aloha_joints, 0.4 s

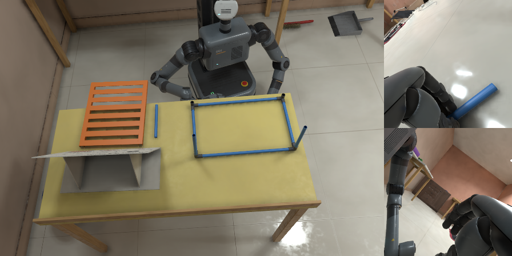R joints -10 49 15 136 123 -70 -52, 376 -144 464, 7 65 -76, 7 76 65, 42, tips 16 17 124, 26 76 124, 6 76 125, -13 40 67. L joints 15 34 -60 75 -7 -59 105, 511 243 17, -1 -1 -100, -80 -60 1, 8, tips 15 -28 124, 24 -52 124, 6 -52 124, -13 -40 59. Torso joints 78. Base. Camera 1395 -541 2051, -50 10 -86, 30 95 -6
[0.264, 0.593, -1.043, 1.310, -0.125, -1.034, 1.835, 0.08, 0.015, -0.028, 0.124, 0.024, -0.052, 0.124, 0.006, -0.052, 0.124, -0.013, -0.040, 0.059, -0.178, 0.848, 0.269, 2.380, 2.144, -1.220, -0.905, 0.43, 0.016, 0.017, 0.124, 0.026, 0.076, 0.124, 0.006, 0.076, 0.125, -0.013, 0.040, 0.067, 0.078, 0.000, 0.000, 0.000]

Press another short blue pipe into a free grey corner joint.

[0.265, 0.621, -1.054, 1.351, -0.121, -1.062, 1.844, 0.00, 0.017, -0.045, 0.119, 0.024, -0.047, 0.122, 0.006, -0.046, 0.121, -0.013, -0.041, 0.058, -0.178, 0.848, 0.269, 2.380, 2.144, -1.220, -0.905, 0.43, 0.017, 0.017, 0.124, 0.026, 0.076, 0.124, 0.006, 0.076, 0.125, -0.013, 0.040, 0.066, 0.078, 0.000, 0.000, 0.000]
